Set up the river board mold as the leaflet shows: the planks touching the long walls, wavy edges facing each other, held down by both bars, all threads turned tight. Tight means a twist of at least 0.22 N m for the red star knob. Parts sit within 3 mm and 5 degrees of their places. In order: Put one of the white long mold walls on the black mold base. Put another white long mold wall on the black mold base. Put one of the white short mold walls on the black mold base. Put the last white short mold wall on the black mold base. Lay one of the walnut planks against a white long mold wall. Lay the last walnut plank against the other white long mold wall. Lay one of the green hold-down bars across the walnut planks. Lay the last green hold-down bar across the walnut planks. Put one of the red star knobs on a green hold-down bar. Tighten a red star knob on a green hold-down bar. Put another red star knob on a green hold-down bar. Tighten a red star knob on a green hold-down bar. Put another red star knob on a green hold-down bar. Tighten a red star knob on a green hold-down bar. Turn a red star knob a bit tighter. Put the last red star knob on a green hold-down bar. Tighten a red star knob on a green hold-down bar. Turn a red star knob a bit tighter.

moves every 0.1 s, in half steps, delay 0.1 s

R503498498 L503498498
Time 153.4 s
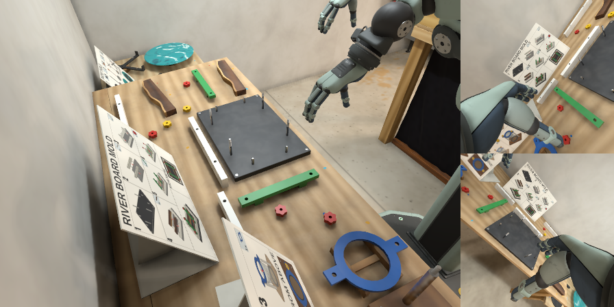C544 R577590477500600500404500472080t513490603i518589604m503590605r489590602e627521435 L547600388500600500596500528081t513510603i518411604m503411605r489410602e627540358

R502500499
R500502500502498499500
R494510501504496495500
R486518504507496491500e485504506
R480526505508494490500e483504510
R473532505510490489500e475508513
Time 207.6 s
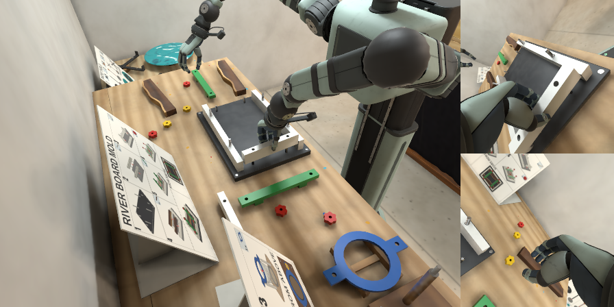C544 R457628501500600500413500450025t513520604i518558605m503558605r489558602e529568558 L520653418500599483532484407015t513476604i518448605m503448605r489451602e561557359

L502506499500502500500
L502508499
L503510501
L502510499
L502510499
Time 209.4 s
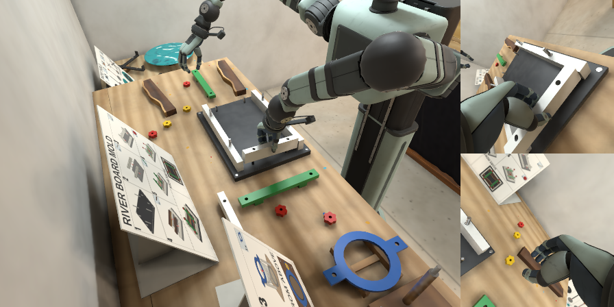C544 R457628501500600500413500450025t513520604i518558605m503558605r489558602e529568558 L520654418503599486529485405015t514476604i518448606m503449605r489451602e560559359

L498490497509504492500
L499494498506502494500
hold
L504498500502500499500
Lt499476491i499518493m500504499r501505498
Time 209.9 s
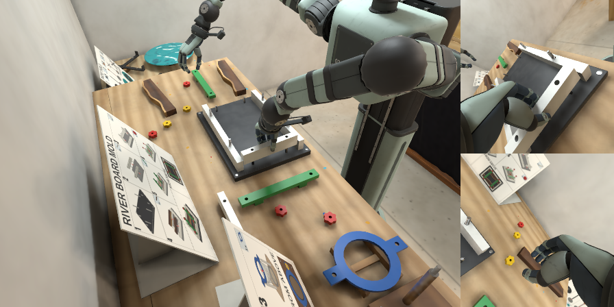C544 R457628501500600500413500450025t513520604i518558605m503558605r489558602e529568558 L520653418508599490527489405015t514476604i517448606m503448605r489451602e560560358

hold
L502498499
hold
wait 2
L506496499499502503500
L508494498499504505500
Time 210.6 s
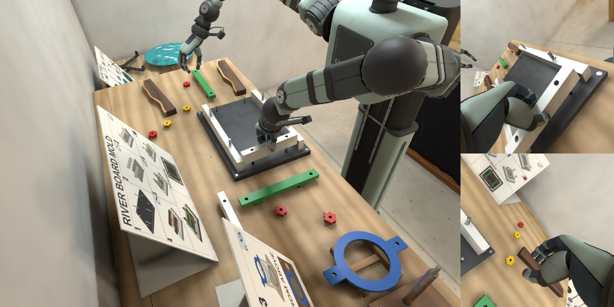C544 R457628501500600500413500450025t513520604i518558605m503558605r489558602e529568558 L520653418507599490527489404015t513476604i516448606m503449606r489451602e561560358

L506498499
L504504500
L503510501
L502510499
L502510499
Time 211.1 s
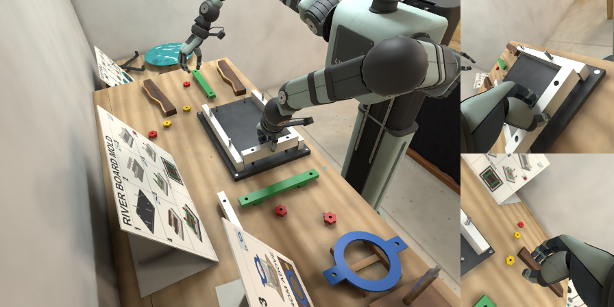C544 R457628501500600500413500450025t513520604i518558605m503558605r489558602e529568558 L520655418505599490526489404015t512476604i516448606m503449606r489451602e560561358

L502510499
L503510498
L503510498
L502510499
L502510499
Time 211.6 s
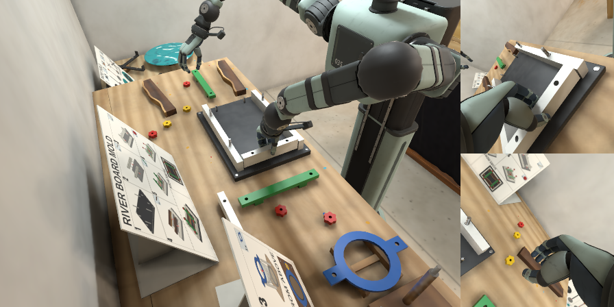C544 R457628501500600500413500450025t513520604i518558605m503558605r489558602e529568558 L520658418505599490526489404015t512476604i516448606m503449606r489451602e559562358

L503508498
L502508499
L502506499
hold
hold
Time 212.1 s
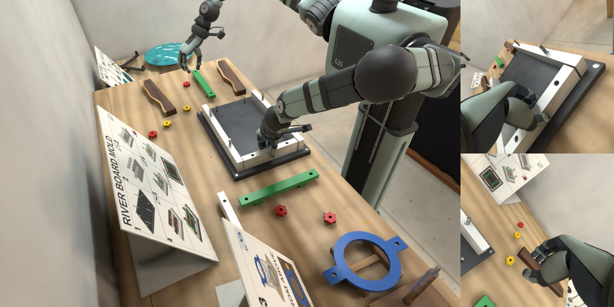C544 R457628501500600500413500450025t513520604i518558605m503558605r489558602e529568558 L520660418505599490526489404015t512476605i516448606m503449606r489451602e558564358

Lt499487496i501509497m500502499r501502499
Lt500501500i500501500m500501500r500501500
Li500499500m500499500r500499500
hold
Lt499500500i499499500m500498500r500498500
Lt500501500m500498500
L504500500t500504500i499495500m500495500r500495500
Li501494499m500495499r500492500
Lt500501500i502496500m501496500
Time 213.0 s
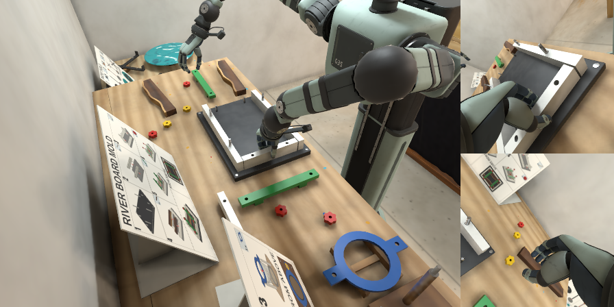C544 R457628501500600500413500450025t513520604i518558605m503558605r489558602e529568558 L520660418505599490526489404024t513480605i516444606m503444606r489447602e558564358

Li502499500m501498500
Lt500498500
hold
hold
L502480499t500503500i500498500m500497500r501497500
L501460497t500506500i500494500m500494500r501494500
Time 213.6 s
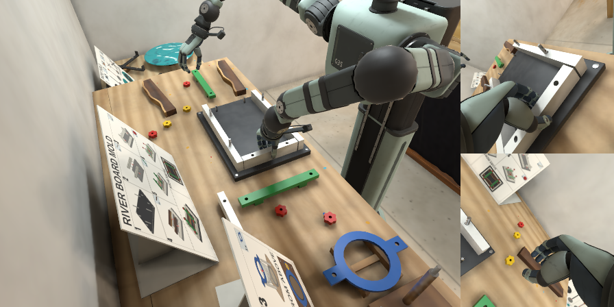C544 R457628501500600500413500450025t513520604i518558605m503558605r489558602e529568558 L520660418506599490526489404026t513480605i518441606m503441605r489441602e559563358

L498444489501494502500t500506500
L493438481501486502500
L485448467499476503500
L482468457500468504500e531494475
L479486452500464504500
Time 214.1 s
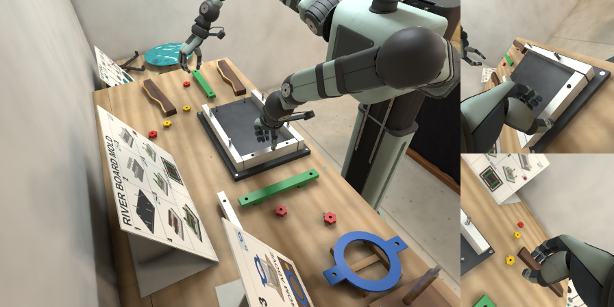C544 R457628501500600500413500450025t513520604i518558605m503558605r489558602e529568558 L518646413505599490538489408038t512486605i518435606m503436606r490435602e567556354

L476496451500462504500
L476500451500462504500
L477502453502462503500
L479502452502464503500
L480500454500464504500
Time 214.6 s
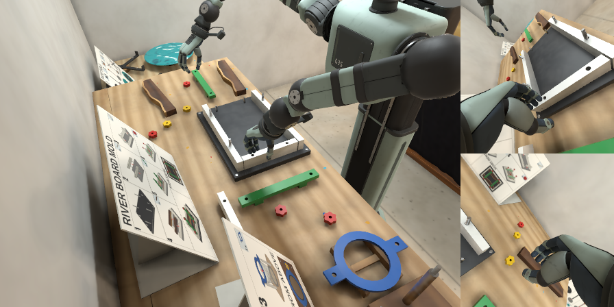C544 R457628501500600500413500450025t513520604i518558605m503558605r489558602e529568558 L511645400504600493568492427038t512486605i518435606m503436606r490435602e573558348

L479500452500464504500
L477502453500464504500
L477502453502462503500
L477500453502462503500
L479500452500464504500e502512492
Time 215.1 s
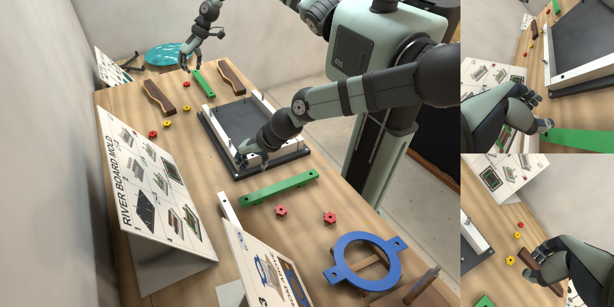C544 R457628501500600500413500450025t513520604i518558605m503558605r489558602e529568558 L504646388503600496589495455038t512486605i518435606m503436606r490435602e575559346

L479500452500464504500
L477500453502464503500
L477502453501462502500
L478502455501462502500
L478500455502464503500
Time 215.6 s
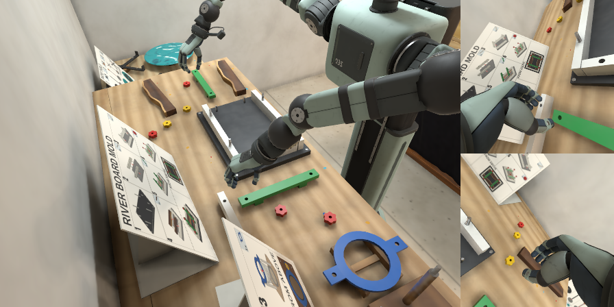C544 R457628501500600500413500450025t513520604i518558605m503558605r489558602e529568558 L497647375502600498599498487038t512486605i518435606m503436606r490435602e574561346

L477502453502464503500
L477502453501464502500
L480504458501466502500
L484508465501472502500
L489514474501480502500
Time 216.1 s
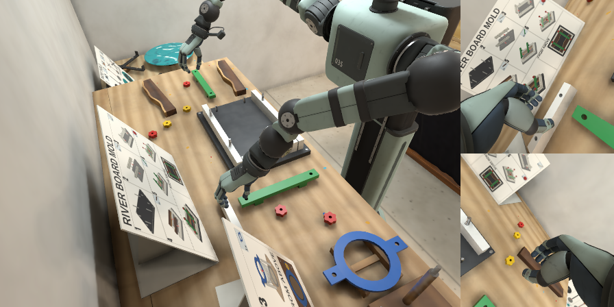C544 R457628501500600500413500450025t513520604i518558605m503558605r489558602e529568558 L491648364500600500598500520038t512486605i518435606m503436606r490435602e571562347

L493518481500486500500
L498518489500492500500
L501512495
L502506499
hold
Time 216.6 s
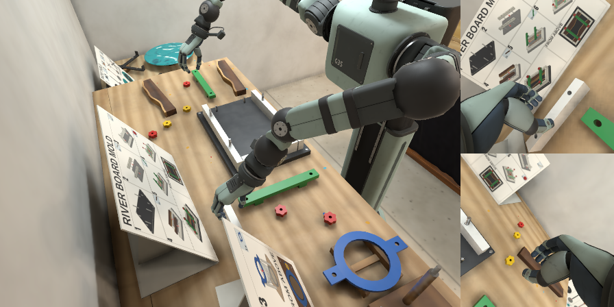C544 R457628501500600500413500450025t513520604i518558605m503558605r489558602e529568558 L489652360500600500596500529038t512486605i518435606m503436606r490435602e569564348

L503500501
hold
hold
L503518498
L502536496500498500500
L502544496e487532498
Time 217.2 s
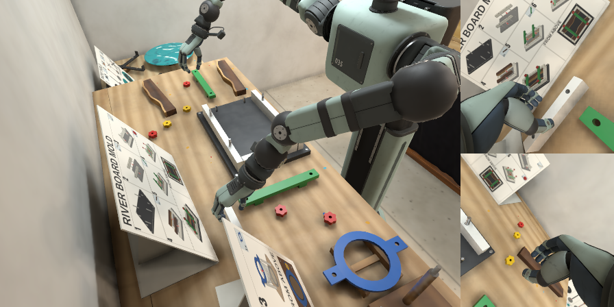C544 R457628501500600500413500450025t513520604i518558605m503558605r489558602e529568558 L489656360500600500596500529038t512486605i518435606m503436606r490435602e567567348

L502544496t500497500i500503500m500502500r500502500e489534497
L503536498t500495499
L503524501t501490498i500505499m500503499
L503512501t500498500i500502500m500501500
Lt500502501i500500499
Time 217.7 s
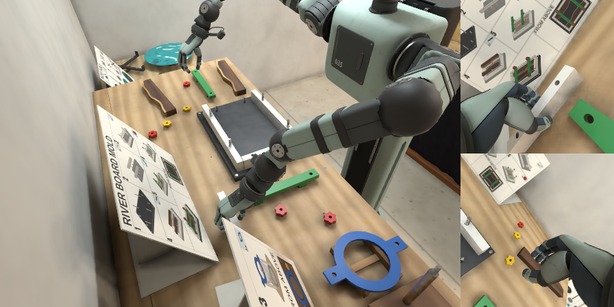C544 R457628501500600500413500450025t513520604i518558605m503558605r489558602e529569558 L489664360500600500596500529027t513479604i518440605m503438605r490437602e565572348

Li500499500
Lt499500500i500502500m500502500r500502500
Lt500495500i500504501m500505500r500505500
Lt500494500i500504500m500505500
Lt500495500i500505500m500505500r500505500
Lt500495500i500506500m500505500r500505500
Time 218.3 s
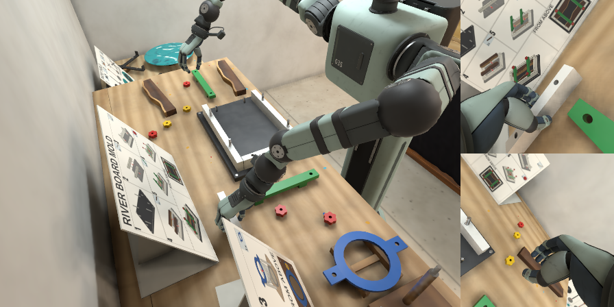C544 R457628501500600500413500450025t513520604i518558605m503558605r489558602e529569558 L489664360500600500596500529022t513478605i518443605m504443605r490442602e565572348

Lt500495500m500505500r500505500
Lt500501500i500502500m500505500r500505500
Li500500499r500505500
Lt501488497i500507498m500503499r500506500
Lt502477492i499512496m500504497
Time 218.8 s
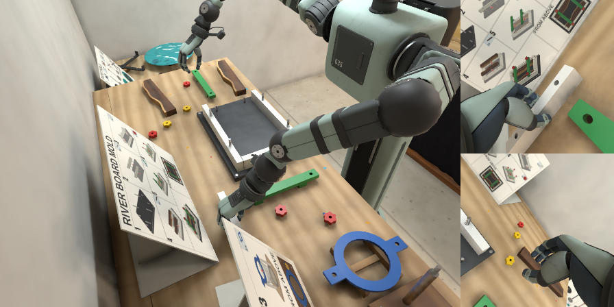C544 R457628501500600500413500450025t513520604i518558605m503558605r489558602e529569558 L489664360500600500596500529018t512478605i518446605m503448606r490449602e565572348

Lt503471489i499516495m500505497r500504498
Lm500506497r500505498
hold
Lt502474489
hold
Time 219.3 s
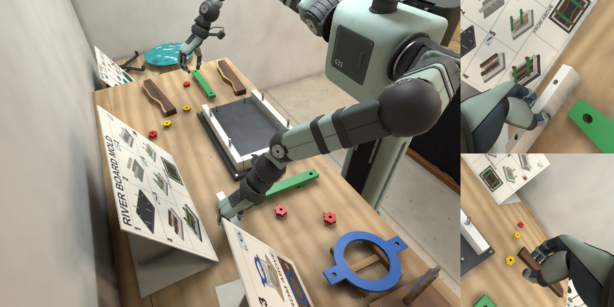C544 R457628501500600500413500450025t513520604i518558605m503558605r489558602e529569558 L489664360500600500596500529014t513475605i517447606m503448605r489450603e565572347

L502496499
L502482499
L503462501
L506440506500504500500
L511428519500508500500
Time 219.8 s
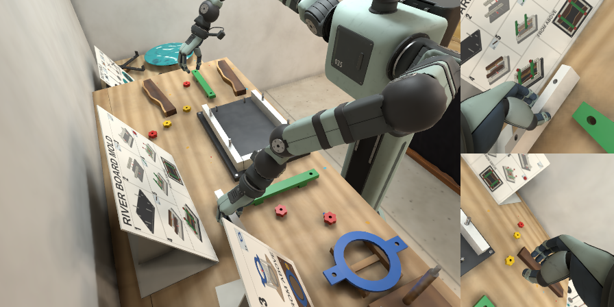C544 R457628501500600500413500450025t513520604i518558605m503558605r489558602e529569558 L489658360500600500596500528014t514474605i517447606m503448605r489450603e567568347

L518426543500518500500
L525434566500528500500t500475490i500517494r501505498
L531448579500534500500e517472501
L533462583500536500500
L533470583500536500500
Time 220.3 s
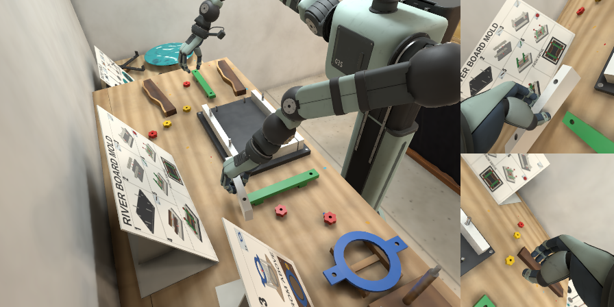C544 R457628501500600500413500450025t513520604i518558605m503558605r489558602e529568558 L495642378500600500600500503014t513474605i518447606m503448605r490450603e573558348

L530472582500536500500
L531474584502536499500
L534474585502536499500
L534474585500538500500
L532474581500536500500
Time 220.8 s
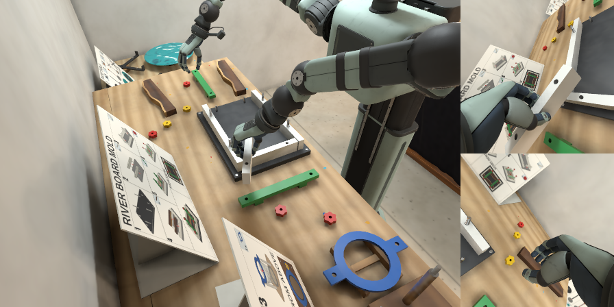C544 R457628501500600500413500450025t513520604i518558605m503558605r489558602e529568558 L503635401500600500595500470014t513475605i518447606m503448605r490450603e573552352

L529476573501532502500
L523480558501526502500
L515488533500514500500
hold
L504498500502500499500
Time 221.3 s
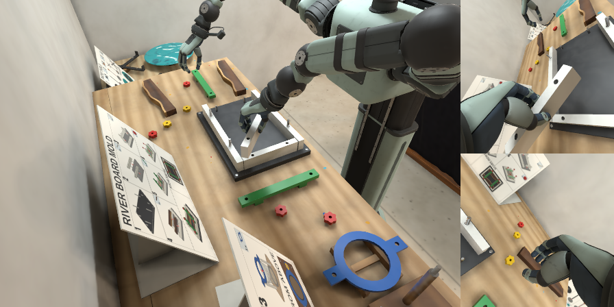C544 R457628501500600500413500450025t513520604i518558605m503558605r489558602e529568558 L508632413500600500588500453014t513475605i518447606m503448605r490450603e571549356

hold
L502498499t499475489i499517493m501505498
B504493500
B512482500
B520470500
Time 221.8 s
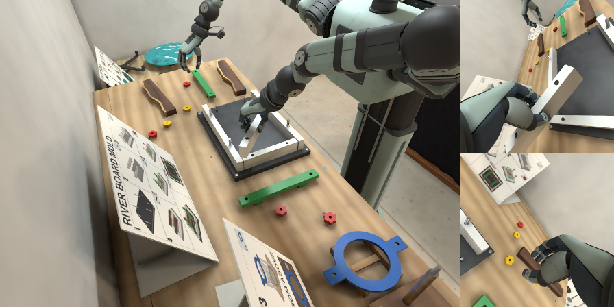C544 R455627502499600500413499450025t513520604i518558605m503558605r489558602e525568560 L506631415500600501588501453015t512475605i519448605m504448605r490450603e568549358

B526460500
B531453500
B533451500
B532452500
B528457500
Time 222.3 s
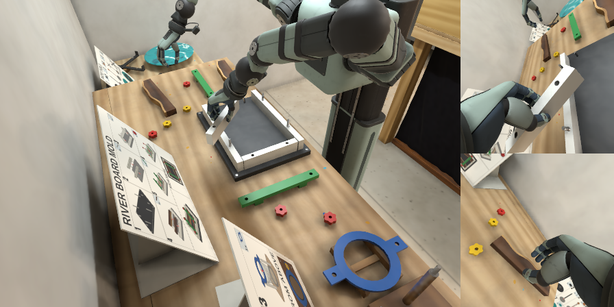C544 R429629520500600500413500450025t513520604i518558605m503558605r489558602e502568577 L480632432501600500588500453015t512475604i519448605m504448605r490450603e544549374

B522465500
B515476500
L509496495 B507489500
hold
Lt502474490i498515494m500504499
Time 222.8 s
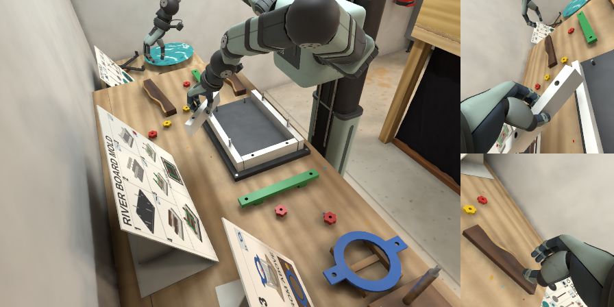C544 R419628528500600500413500450025t513520604i518558605m503558605r489558602e491568585 L470632440500600500588500453015t512475604i519448605m504448605r490450603e535549381

hold
hold
hold
hold
hold
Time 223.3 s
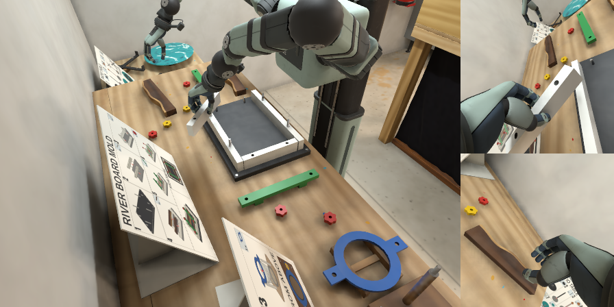C544 R419629528500600500413500450025t513520604i518558605m503558605r489558602e491568584 L470632440500600500588500453015t512475605i518448605m504448605r490450603e534549382

hold
hold
L505486504500502500500
L506474515500506500500
L515480533500514500500
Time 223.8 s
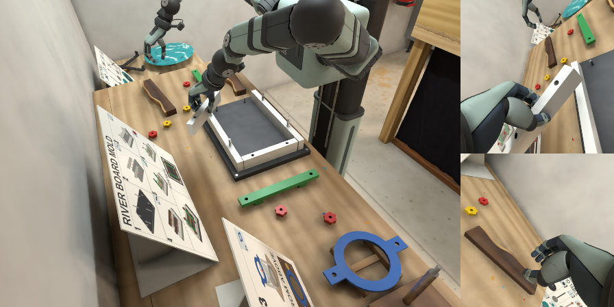C544 R420628527500600500413500450025t513520604i518558605m503558605r489558602e491568584 L471629441500600500587500451015t512475605i518448605m504448605r490450603e535548382

L523494551500522500500
L529508569500530500500
L531516577500534500500
L533522580501534502500
L533524580501534502500
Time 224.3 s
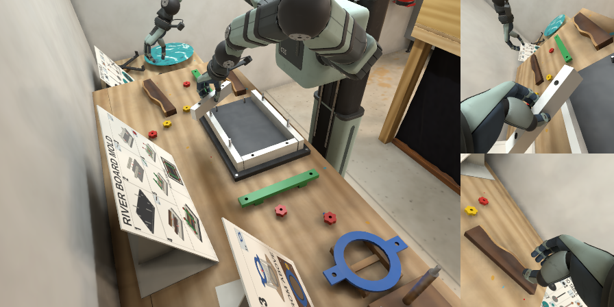C544 R420628527500600500413500450025t513520604i518558605m503558605r489558602e491568584 L477632459500600500571500430015t512475605i518448605m504448605r490450603e528547390

L533524580500534500500
L532524578500534500500
L532524578500534500500e455524545
L532526578500534500500
L530528571501532502500
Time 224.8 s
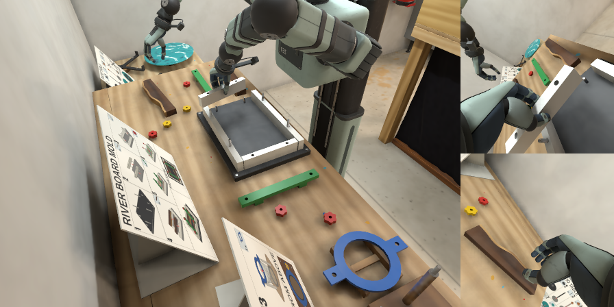C544 R420628527500600500413500450025t513520604i518558605m503558605r489558602e491568584 L486639481500600500545499411015t512475605i518448605m504448605r490450603e516552402

L527528561501528502500
L518528543500518500500
L513526525500510500500
L508520509
L504514502501502502500
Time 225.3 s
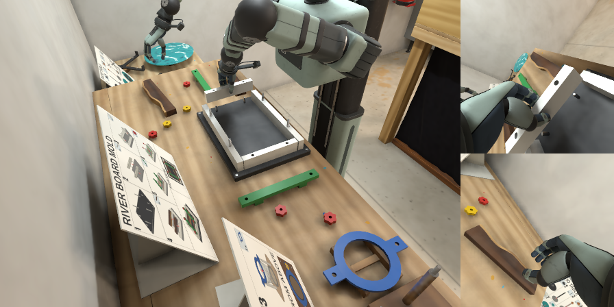C544 R420628527500600500413500450025t513520604i518558605m503558605r489558602e491568584 L490647491500600500531500405015t512475605i518448605m504448605r490450603e510557411

L502506499t502474490r501507497
hold
L504498500
Lr500505498
hold
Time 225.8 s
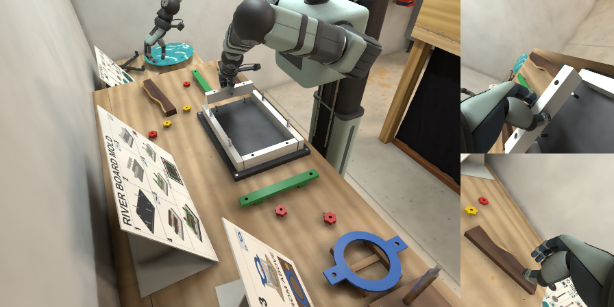C544 R420628527500600500413500450025t513520604i518558605m503558605r489558602e491568584 L490648492499600500530500405015t513475605i518448605m504448605r490450602e509558411

hold
L502500499501502502500
L501502497499504503500
L502506499
L503508501
L505508501
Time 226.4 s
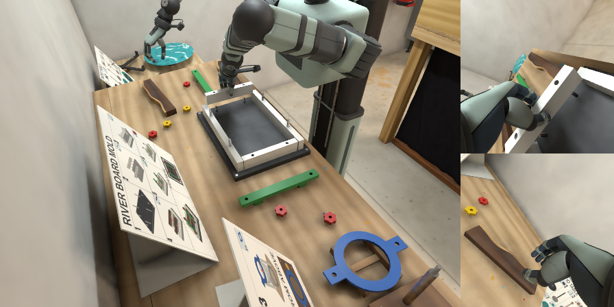C544 R420628527500600500413500450025t513520604i518558605m503558605r489558602e491568584 L489649492498600500529500404015t513475605i518448605m504448605r490450602e508559412

L507506500
L507504500502500499500
L503504498502500496500
L501504497501500495500
L498502497502500496500
